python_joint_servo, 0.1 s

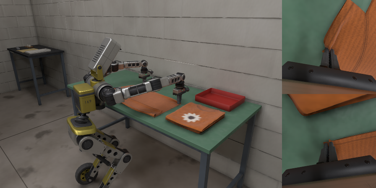R joints 105 25 -115 48 -68 86 -85, 598 -254 815, 0 0 -100, -97 -24 0, 3. L joints 102 27 -106 47 105 -89 -58, 599 271 815, 0 0 -100, -97 -24 0, 3. Torso joints 218. Base. Camera -435 -1466 1506, 46 81 -36, 86 -50 -2
right.servo_j([1.834, 0.434, -2.006, 0.835, -1.181, 1.500, -1.478])
right.gripper.move(0.003)
left.servo_j([1.775, 0.478, -1.857, 0.816, 1.837, -1.555, -1.020])
left.gripper.move(0.003)
torso.move(0.218)
base.move(0.000, 0.000, 0.000)

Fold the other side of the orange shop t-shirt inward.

right.servo_j([1.846, 0.445, -2.006, 0.854, -1.181, 1.507, -1.471])
right.gripper.move(0.001)
left.servo_j([1.827, 0.503, -1.896, 0.883, 1.872, -1.563, -0.988])
left.gripper.move(0.002)
